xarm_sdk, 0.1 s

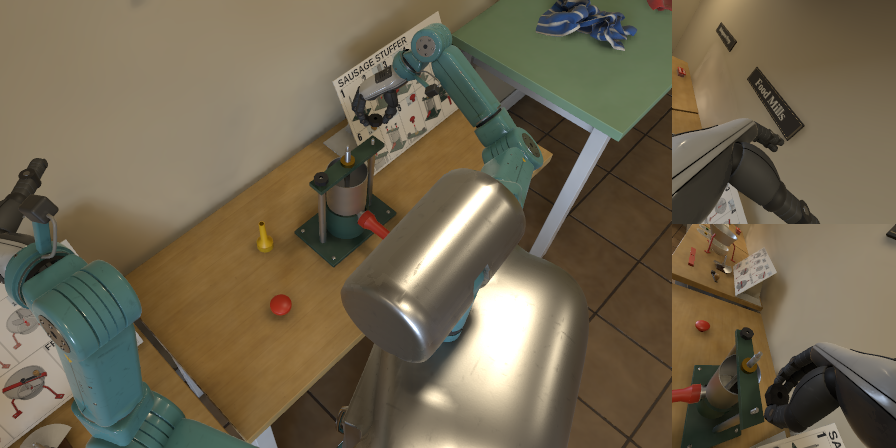R 341 -566 1099, -1 1 -100, 92 39 -1, 26, tips 15 24 124, 24 66 125, 7 65 125. L 541 131 1561, 64 -76 -11, -75 -65 14, 96, tips 15 12 123, 21 -106 124, 4 -106 125. Base. Camera 44 336 2048, 23 -52 -82, -92 -40 0
right.set_servo_cartesian([341.0, -565.9, 1099.3, -179.7, -0.5, 113.2])
right.set_gripper_position(230)
right.move_thumb(15.2, 24.4, 124.4)
right.move_index(23.7, 65.9, 125.3)
right.move_middle(6.6, 64.9, 125.3)
left.set_servo_cartesian([540.8, 131.5, 1560.7, 128.1, -79.8, 2.4])
left.set_gripper_position(850)
left.move_thumb(15.1, 11.9, 123.1)
left.move_index(21.2, -105.6, 124.3)
left.move_middle(4.1, -106.2, 125.3)
base.move(0.0, 0.0, 0.0)

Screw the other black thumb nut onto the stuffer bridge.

right.set_servo_cartesian([342.9, -571.5, 1073.7, -179.9, 0.2, 112.7])
right.set_gripper_position(97)
right.move_thumb(16.8, 34.4, 121.9)
right.move_index(22.7, 59.8, 123.8)
right.move_middle(6.0, 61.9, 123.7)
left.set_servo_cartesian([540.8, 131.6, 1560.7, 128.1, -79.8, 2.4])
base.move(0.1, 0.0, 0.0)
